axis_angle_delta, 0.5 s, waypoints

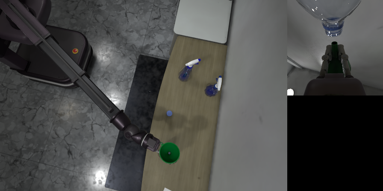R 1048 -561 354, 95 -26 19, 27 96 1, 12. Camera 925 -548 1177, -6 25 -97, 97 23 0

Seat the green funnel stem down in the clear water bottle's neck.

position: 1.7 -0.6 -0.1; rotation: -0.17 0.99 0.03 0.5; gripper: 0.0
